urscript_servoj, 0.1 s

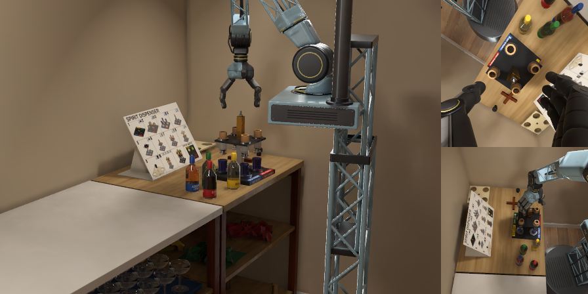R joints 4 31 -45 128 -141 -37 81, 425 -333 326, -1 2 -100, 94 34 0, 118, tips 0 -72 176, 30 71 178, 0 69 179, -30 71 178. Torso joints 708. Base. Camera -310 2367 827, 28 -93 -24, -96 -29 1
servoj([0.0762, 0.5496, -0.7921, 2.2290, -2.4564, -0.6416, 1.4176])
rq_move(57)
set_thumb([0.000, -0.072, 0.176])
set_index([0.030, 0.071, 0.178])
set_middle([0.000, 0.069, 0.179])
set_ring([-0.030, 0.071, 0.178])
set_torso([0.708])
set_base([0.000, 0.000, 0.0000])

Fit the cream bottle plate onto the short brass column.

servoj([0.0768, 0.5508, -0.7912, 2.2285, -2.4556, -0.6413, 1.4173])
rq_move(12)
set_thumb([0.000, -0.088, 0.177])
set_index([0.030, 0.114, 0.165])
set_middle([0.000, 0.086, 0.179])
set_ring([-0.030, 0.108, 0.168])
